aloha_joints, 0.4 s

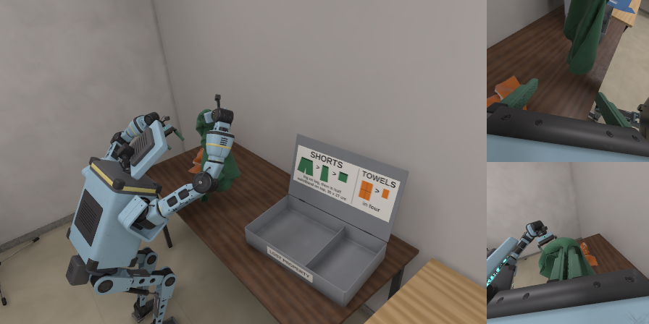R joints 154 37 -59 57 133 -82 -28, 562 -188 583, 25 92 -30, 97 -26 0, 5. L joints 133 53 -63 106 117 -73 -12, 507 141 324, 21 -72 -66, -96 -29 1, 110. Torso joints 279. Base. Camera -305 -1513 1267, 53 66 -53, 74 -66 -9
[2.320, 0.919, -1.095, 1.857, 2.043, -1.266, -0.212, 1.00, 2.680, 0.641, -1.029, 0.993, 2.317, -1.438, -0.495, 0.04, 0.279, 0.000, 0.000, 0.000]

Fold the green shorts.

[2.309, 0.915, -1.085, 1.848, 2.061, -1.265, -0.244, 1.00, 2.688, 0.628, -1.014, 0.974, 2.312, -1.419, -0.492, 0.00, 0.279, 0.000, 0.000, 0.000]
